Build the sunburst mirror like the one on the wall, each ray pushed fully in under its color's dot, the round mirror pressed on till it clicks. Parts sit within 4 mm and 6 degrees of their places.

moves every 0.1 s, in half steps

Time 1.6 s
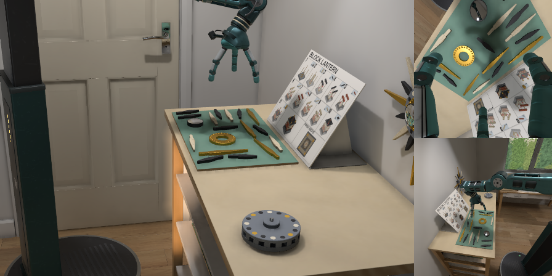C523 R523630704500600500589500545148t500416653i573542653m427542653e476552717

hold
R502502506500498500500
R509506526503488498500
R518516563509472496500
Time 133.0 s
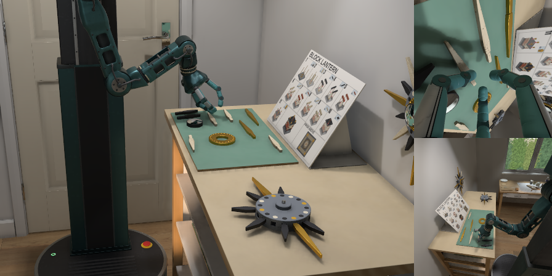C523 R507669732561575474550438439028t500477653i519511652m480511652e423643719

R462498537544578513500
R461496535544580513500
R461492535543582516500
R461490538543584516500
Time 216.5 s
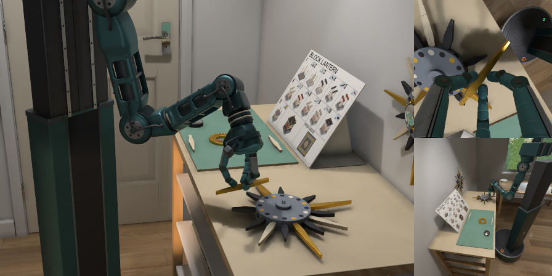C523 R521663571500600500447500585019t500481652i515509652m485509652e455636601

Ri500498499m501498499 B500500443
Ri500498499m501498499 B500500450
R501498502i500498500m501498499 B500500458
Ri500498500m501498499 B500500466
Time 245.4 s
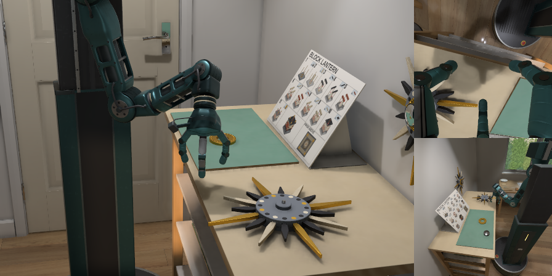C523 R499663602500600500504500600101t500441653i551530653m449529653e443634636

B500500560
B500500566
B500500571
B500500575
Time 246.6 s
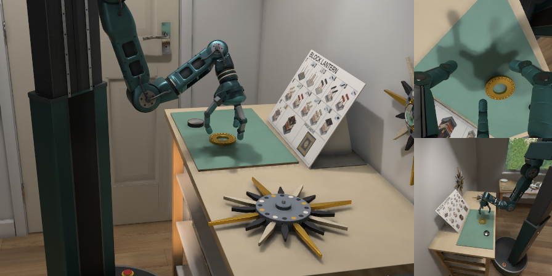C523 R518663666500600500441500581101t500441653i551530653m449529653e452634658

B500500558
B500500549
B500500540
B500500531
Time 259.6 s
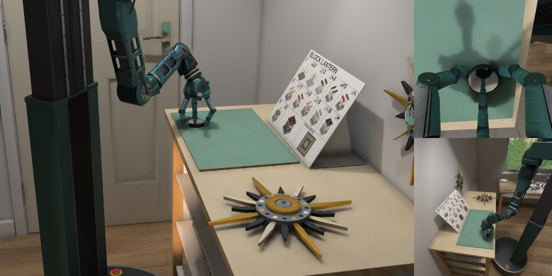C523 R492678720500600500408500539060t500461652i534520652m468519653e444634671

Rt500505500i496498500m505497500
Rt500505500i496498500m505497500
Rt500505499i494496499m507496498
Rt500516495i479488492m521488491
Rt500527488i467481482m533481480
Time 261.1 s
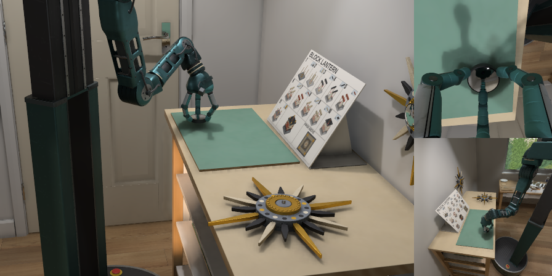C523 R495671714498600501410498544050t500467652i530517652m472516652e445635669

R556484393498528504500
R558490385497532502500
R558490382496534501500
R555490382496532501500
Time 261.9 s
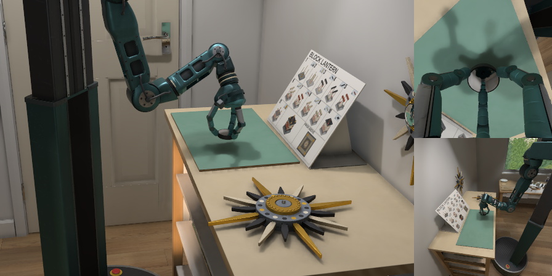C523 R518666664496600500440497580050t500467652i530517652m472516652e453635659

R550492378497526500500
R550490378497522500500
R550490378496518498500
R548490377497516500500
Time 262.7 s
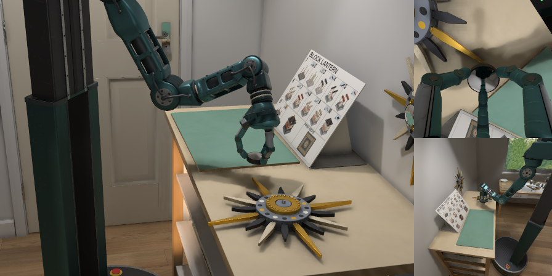C523 R538662611496600501461498592050t500467652i530517652m472516652e473627643

R541492375
R540494373499498498500
R536496376499494498500
R529502383499492496500
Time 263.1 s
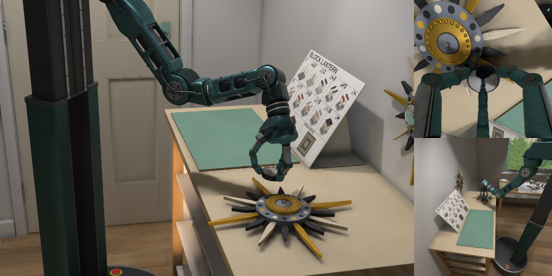C523 R545661584496600501460497591050t500467652i530517652m472516652e483617628

R523508395498492494500
R517510421498494494500
R511508450498496494500
R506506478
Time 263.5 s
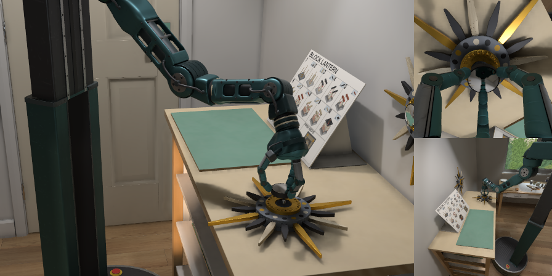C523 R549663566499600501456499590050t500467652i530517652m472516652e487609618

hold
hold
hold
hold
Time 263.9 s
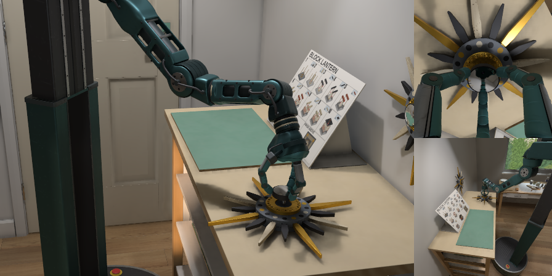C523 R549664565500600500455500589050t500467652i530517652m472516652e487609617

hold
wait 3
R501502502
R501506502
R501508502
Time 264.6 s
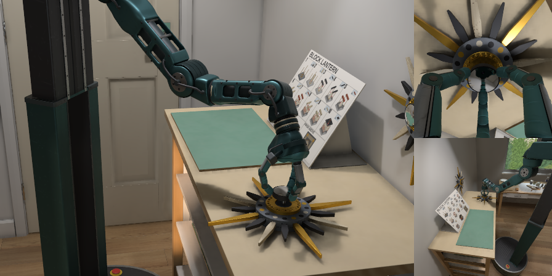C523 R549664565500600500455500590050t500467652i530517652m472516652e487609618

R503510500
R501510502
R501510502
R501510502
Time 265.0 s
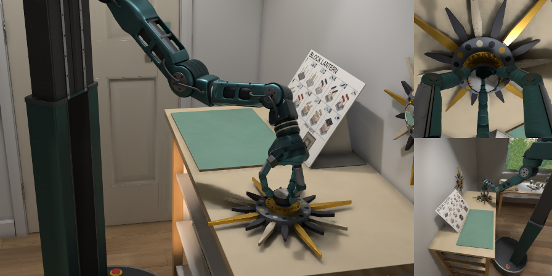C523 R550667565500600500455500589050t500467652i530517652m472516652e487608618

R500510500
R500508500i464478479m535481480
R500510500
R500512500
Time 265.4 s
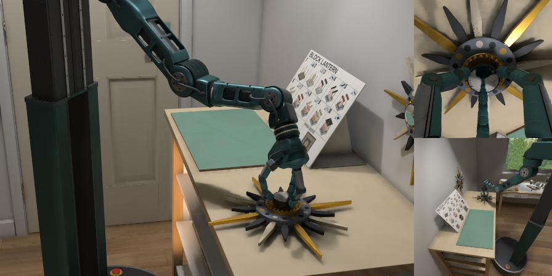C523 R550669565500600500455500590050t500467652i530517652m472516652e487608618

R500510500
R500512503
R500516503
R501522502
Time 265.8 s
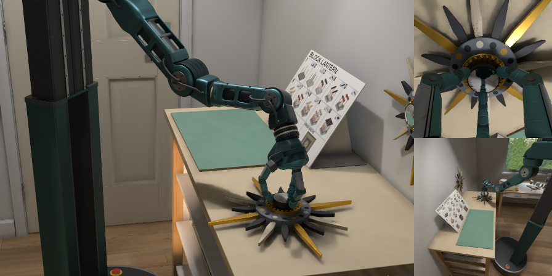C523 R550669565500600500455500589050t500467652i530517652m472516652e487608617

R498526501
R500528503
R501532502i464479480m535480479
R501536502
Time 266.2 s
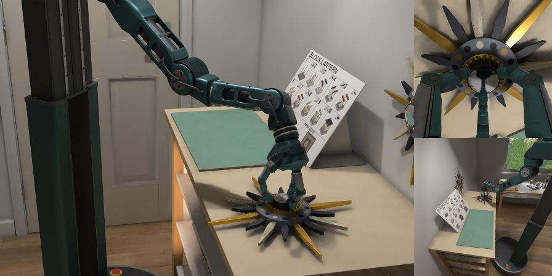C523 R550670565500600499455501589050t500467651i530518652m473516651e488607617

R505504497500500500500
hold
hold
hold
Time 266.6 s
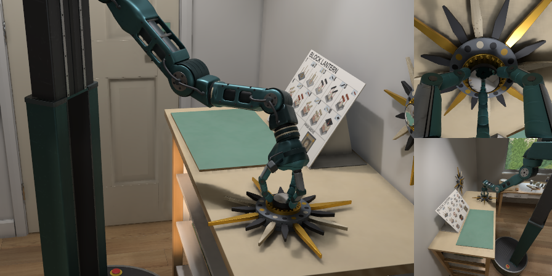C523 R550669565500600500455500589050t500467651i531518652m473516651e487608617

hold
R505506497500500500500
R505504497
R505500497
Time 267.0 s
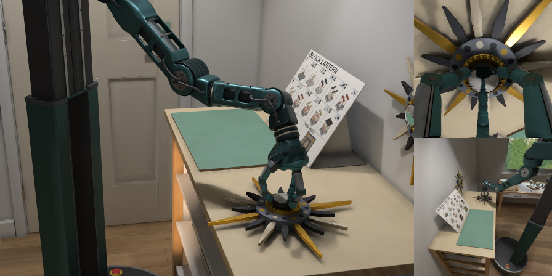C523 R550669565500600500455500590050t500467651i531518652m473516651e488608617

R505498497
R505496497
R505494497
hold
hold
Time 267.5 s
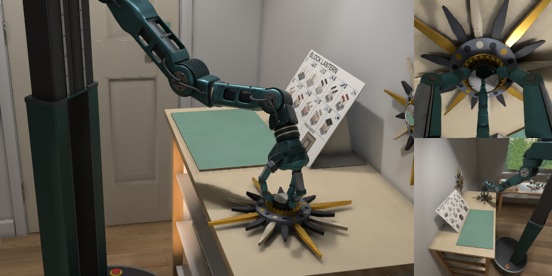C523 R550669565499600500456500590050t500467651i530518652m473516651e488608617

hold
R500500500500500500500
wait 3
Rt500519493i475486489m524486488
Rt500505499i494496499m506496499
Rt500499500i501500500m499500500
Rt500499500
Rt500499500i501501500m499501500
Rt500498500i501501500m499501500
Rt500495500i503502500m494503500
Rt500495500i504502500m493504500
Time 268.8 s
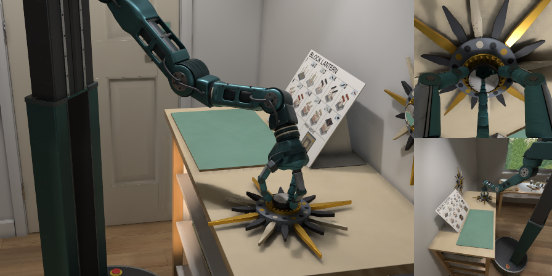C523 R550669565500600500455500590058t500462652i534519652m469518652e487608617

Rm495503500
Ri501500500
R500496500
R502480499499500498500
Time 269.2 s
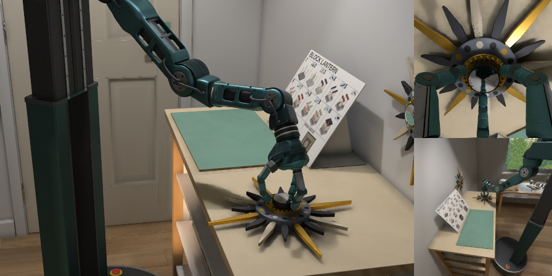C523 R550669565500600500455500590066t500459652i536521652m464521652e487608617

R503464498t500495500i504502500m496502500
R498456501t500489500i509505500m491505500
R485456510499500498500t500485500i513508500m487508500
R460458531496500498500t500483500i515509500m484509500
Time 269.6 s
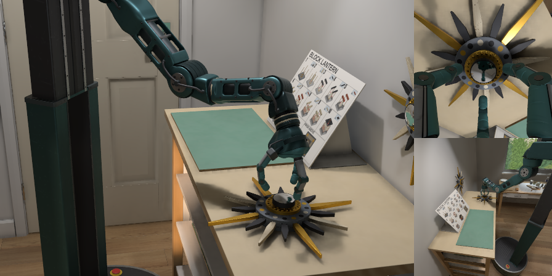C523 R549660566501600499455501590084t500449652i543525652m457525652e486610618

R434462549497502500500t500487500i512507500
R415466563i507504500
R405470570
R400474574502500503500
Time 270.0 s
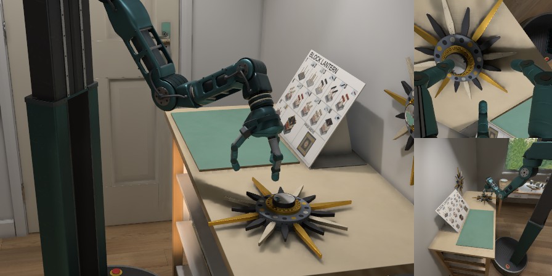C523 R533653578502600497456504590109t500437652i554531653m446531652e473623628

R402476573
R408478568
R420482560504498502500
R441488542
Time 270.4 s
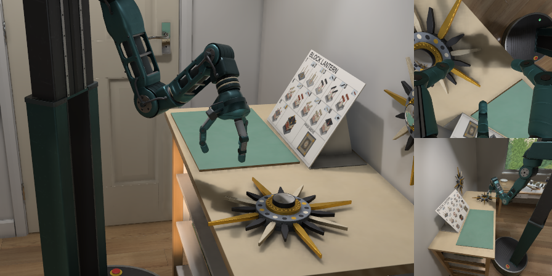C523 R513648593502600498455502590110t500436652i554531653m446531652e460631637

R463494524
R484498512
hold
hold
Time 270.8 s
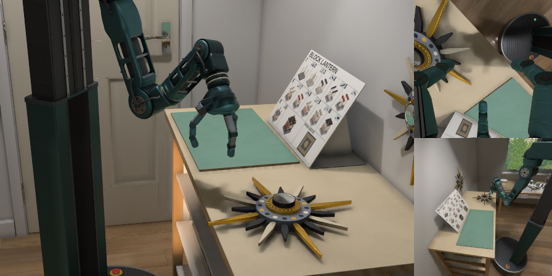C523 R508647597501600499455501589110t500436652i554531653m446531652e457632639

hold
hold
hold
hold
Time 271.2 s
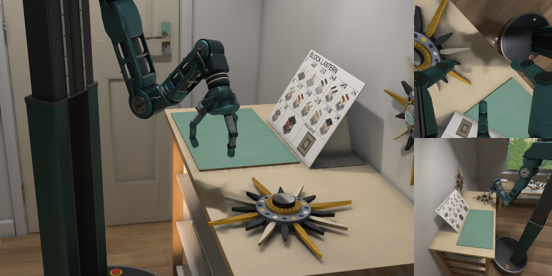C523 R508647597501600499455501589110t500436652i554531653m446531652e458632639

hold
hold
hold
hold
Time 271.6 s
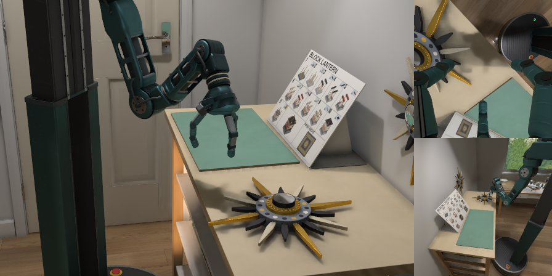C523 R508647597501600499455501589110t500436652i554531653m446531652e458632639

done
